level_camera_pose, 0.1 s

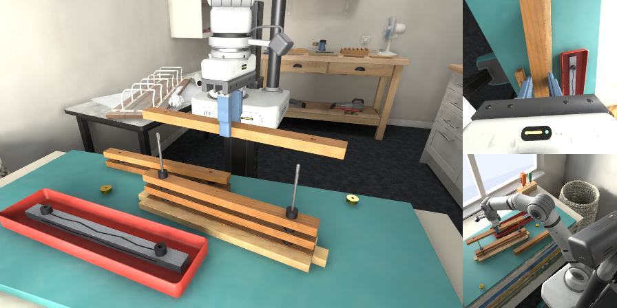R -1 175 457, 0 100 0, -45 0 -89, 29. Base. Camera 429, 0 45 89, 100 -1 0
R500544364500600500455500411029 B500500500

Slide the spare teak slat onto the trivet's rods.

R495547364500600500454500411000
